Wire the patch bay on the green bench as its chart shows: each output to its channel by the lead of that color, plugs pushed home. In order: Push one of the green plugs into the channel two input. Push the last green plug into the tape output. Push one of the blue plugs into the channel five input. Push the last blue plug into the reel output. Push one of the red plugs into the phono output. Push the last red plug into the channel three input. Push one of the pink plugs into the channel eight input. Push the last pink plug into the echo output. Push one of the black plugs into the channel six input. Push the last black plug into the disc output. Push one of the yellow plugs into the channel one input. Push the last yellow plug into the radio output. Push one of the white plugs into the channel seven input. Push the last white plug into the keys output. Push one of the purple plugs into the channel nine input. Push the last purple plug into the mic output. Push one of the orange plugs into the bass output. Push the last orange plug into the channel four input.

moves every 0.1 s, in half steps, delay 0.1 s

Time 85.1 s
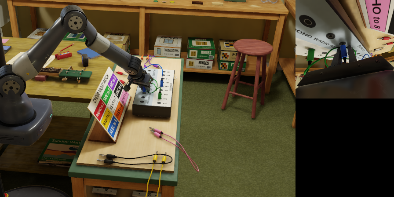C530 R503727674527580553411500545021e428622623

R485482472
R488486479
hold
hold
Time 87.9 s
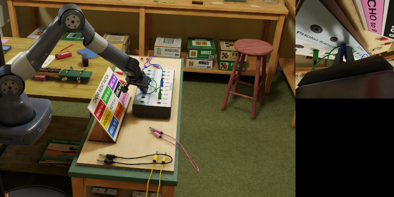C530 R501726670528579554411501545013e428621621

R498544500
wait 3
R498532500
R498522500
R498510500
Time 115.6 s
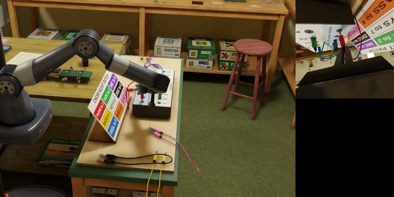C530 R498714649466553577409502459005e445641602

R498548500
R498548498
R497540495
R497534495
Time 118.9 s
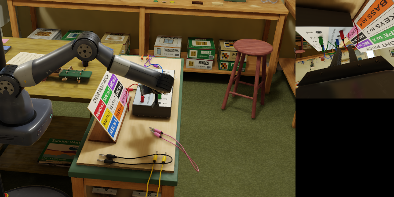C530 R502706636467556576409502459023e443638596

R420458510476486470500
R396474537473484466500
R396484547471484465500
R400488556469484465500
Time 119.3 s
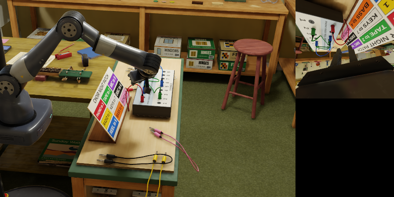C530 R486697639475575562415514449023e422612604

R405492562469484465500
R411494571473484466500
R418496577474484468500
R425498584472484467500
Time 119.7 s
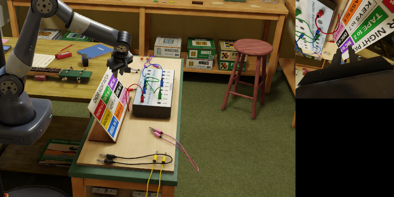C530 R466696654492591541427522436023e398599612

R435500586472486467500
R439504593473486466500
R449510595473484466500
R461520598471484463500
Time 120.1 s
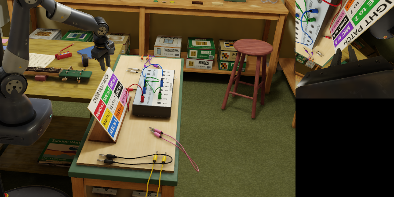C530 R452697674513597521440524423023e386596620

R476530595471484463500
R496540587470482461500
R515550575470482459511
R537564559468482458500
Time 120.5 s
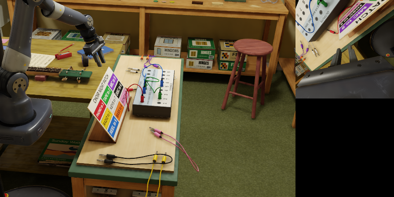C530 R448705694539592501458519411024e387603638

R556576545468482458500
R569582529470484461500
R574582516473486466500
R570576507477488473500
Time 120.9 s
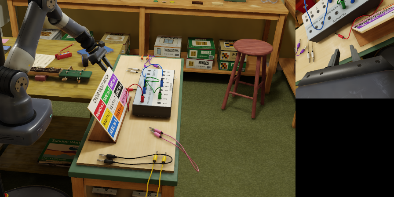C530 R460722703565575488474507404034e395619660

R560562498484492478500
R546548494491494486500
R534534493495496493500
R520518494
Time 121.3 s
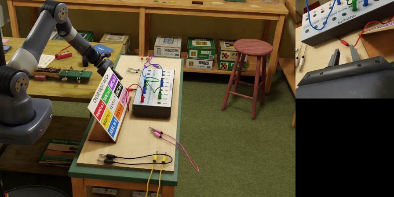C530 R471733704575565485480500402034e401629666

R509506496
R503502497
hold
hold
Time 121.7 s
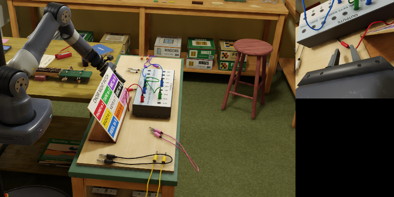C530 R474736704576564485481500402034e403632667

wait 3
R507500495500500500505
R518502494
R530508492
R535514491
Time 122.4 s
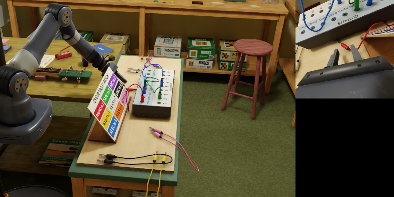C530 R477737703576564485481500402039e404633667

R528522492
R520526494
R511520498
R502516498
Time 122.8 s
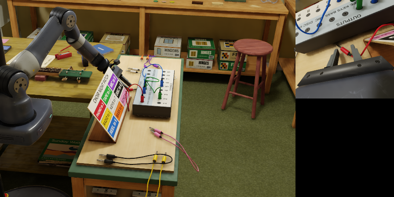C530 R483742702576564485481500402039e409638668

R498508498
R498504498
hold
R498500500500500500460
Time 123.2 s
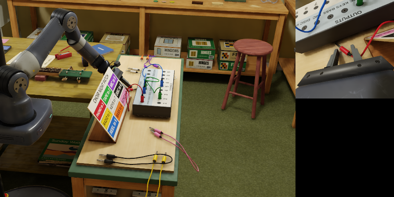C530 R483744702576564485481500402039e409639668

R494498501
R490498500
R492498500
hold
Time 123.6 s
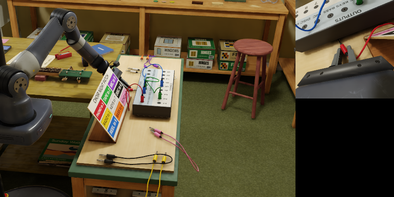C530 R481744702576564485481500402017e409639668

hold
R499500496
hold
hold
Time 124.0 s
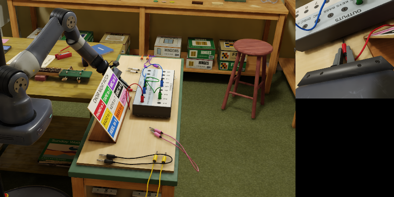C530 R481744702576564485481500402013e409639668

hold
R500486498
R500470498
R500438498502502500500
R500412498502504500500
